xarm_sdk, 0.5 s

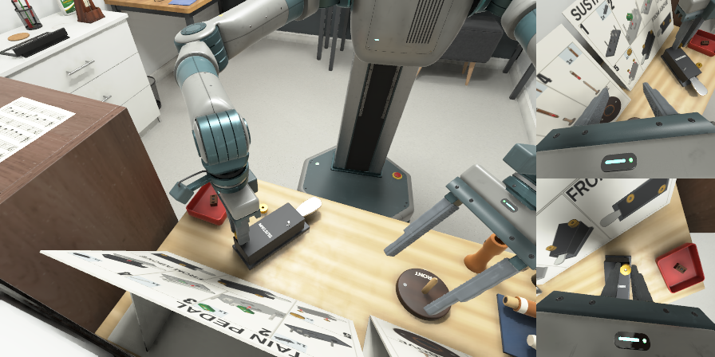R 733 -304 67, 0 0 -100, -72 -70 0, 24. L 812 1 184, 36 -54 -76, -83 -56 1, 80. Base. Camera 1035 -145 590, -65 -19 -73, -25 97 -3
right.set_servo_cartesian([732.7, -303.6, 67.3, 179.8, 0.0, -45.9])
right.set_gripper_position(157)
left.set_servo_cartesian([811.8, 0.7, 183.6, 179.5, -40.1, -55.8])
left.set_gripper_position(532)
base.move(0.0, 0.0, 0.0)

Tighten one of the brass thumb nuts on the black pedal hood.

right.set_servo_cartesian([732.9, -303.7, 67.0, 179.7, 0.0, -112.2])
right.set_gripper_position(0)
left.set_servo_cartesian([812.0, 0.7, 183.3, 179.5, -40.1, -55.8])
